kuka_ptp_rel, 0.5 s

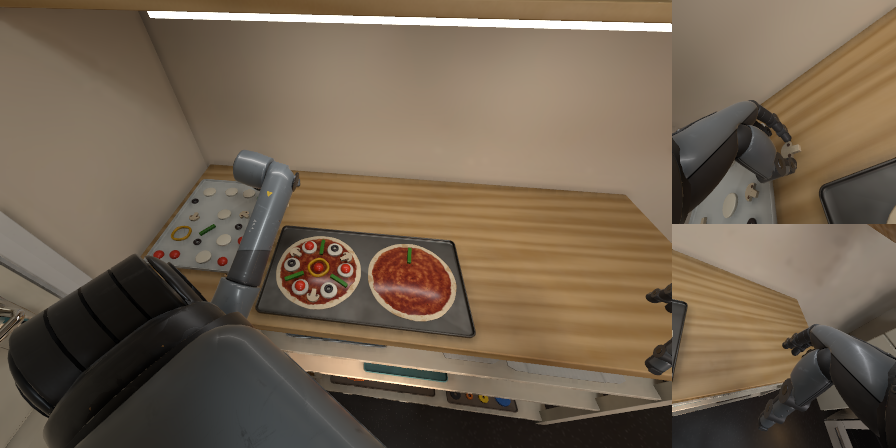R joints 36 85 -20 125 -113 80 -125, 488 -224 1094, 0 0 -100, 99 -12 0, 96, tips 17 -13 122, 29 106 123, 6 107 125, -18 107 121. L joints 0 16 26 112 4 -83 17, 460 529 920, 0 0 -100, -78 -62 0, 13, tips 16 -27 123, 25 -67 124, 6 -45 67, -13 -41 59. Torso joints 699. Base. Head 38 48. Camera 112 49 1452, 53 41 -74, 62 -79 0

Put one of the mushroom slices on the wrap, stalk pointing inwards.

L: PTP_REL {A1 -2.84, A2 -1.37, A3 -19.95, A4 8.28, A5 -5.31, A6 -2.32, A7 9.15}
L: GRIP(0.0)
